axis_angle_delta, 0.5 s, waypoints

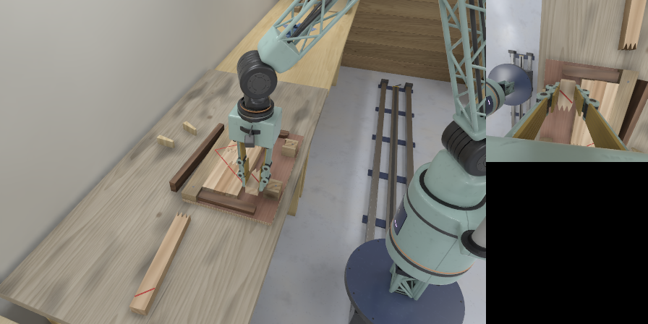R 619 270 97, 0 -2 -100, 100 -1 0, 38. Base. Camera 412 946 786, 25 -71 -66, -94 -34 0

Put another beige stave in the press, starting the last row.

position: 0.1 0.0 -0.6; rotation: 0.96 -0.13 0.26 1.0; gripper: 2.8
base: 0.0 0.0 0.0
